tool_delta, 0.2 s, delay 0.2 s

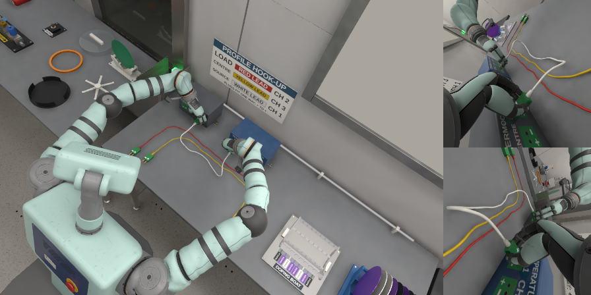R 171 1063 641, 25 93 28, -79 3 61, 21, tips 11 22 105, 18 55 105, 4 56 105. L 26 1060 780, 10 99 9, -74 1 67, 20, tips 15 -24 104, 18 -56 105, 4 -56 105. Base. Camera 1900, 10 85 52, 99 -12 0

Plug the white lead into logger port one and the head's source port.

R500500500500500500485t502511497i500496499m500494498 L499501501500500500502t500501500i500499500m500499500 B500500500
